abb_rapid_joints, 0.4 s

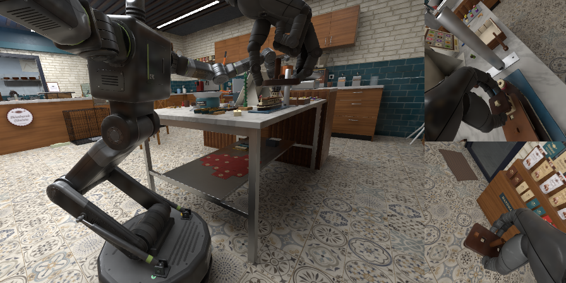R joints 104 76 -84 119 71 -73 46, 481 -327 952, 0 0 -100, 100 0 0, 45, tips 16 15 125, 24 75 126, 6 76 125, -10 42 56, -22 42 51. L joints 81 50 -43 53 30 -86 49, 615 597 921, -1 0 -100, -50 -86 1, 36, tips 15 -19 124, 24 -70 125, 7 -70 125, -10 -43 56, -22 -42 51. Torso joints 205. Base. Camera 427 -673 934, -18 95 -27, 98 18 -4
T_ROB_R: MoveAbsJ [104.2,75.5,-84.0,119.0,71.5,-73.4,45.6], vmax, fine, tool0;
T_ROB_R: g_MoveTo 45.3;
T_ROB_R: Set_thumb [15.9,15.1,124.5];
T_ROB_R: Set_index [24.3,75.2,125.7];
T_ROB_R: Set_middle [6.3,75.6,125.3];
T_ROB_R: Set_ring [-9.8,42.4,55.8];
T_ROB_R: Set_little [-22.0,41.6,50.8];
T_ROB_L: MoveAbsJ [80.8,49.7,-42.8,52.8,30.5,-86.0,49.0], vmax, fine, tool0;
T_ROB_L: g_MoveTo 36.4;
T_ROB_L: Set_thumb [14.7,-18.8,124.3];
T_ROB_L: Set_index [23.9,-70.1,125.1];
T_ROB_L: Set_middle [6.6,-70.4,125.1];
T_ROB_L: Set_ring [-9.9,-43.0,55.5];
T_ROB_L: Set_little [-21.8,-41.5,50.6];
Set_torso [204.8];
Set_base [0.0,0.0,0.0];

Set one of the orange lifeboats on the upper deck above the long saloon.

T_ROB_R: g_MoveTo 30.8;
T_ROB_R: Set_thumb [15.9,28.0,122.5];
T_ROB_R: Set_index [23.8,69.9,124.2];
T_ROB_R: Set_middle [5.8,70.0,123.2];
T_ROB_R: Set_ring [-9.9,41.9,56.1];
T_ROB_R: Set_little [-21.6,41.6,50.8];
T_ROB_L: MoveAbsJ [82.3,49.4,-42.8,52.5,30.2,-87.1,48.2], vmax, fine, tool0;
T_ROB_L: g_MoveTo 43.0;
T_ROB_L: Set_thumb [14.7,-15.9,124.4];
T_ROB_L: Set_index [23.9,-74.2,125.2];
T_ROB_L: Set_middle [6.6,-74.5,125.2];
T_ROB_L: Set_ring [-10.0,-43.2,55.2];
T_ROB_L: Set_little [-21.1,-40.7,51.4];
Set_base [0.0,-0.1,0.0];
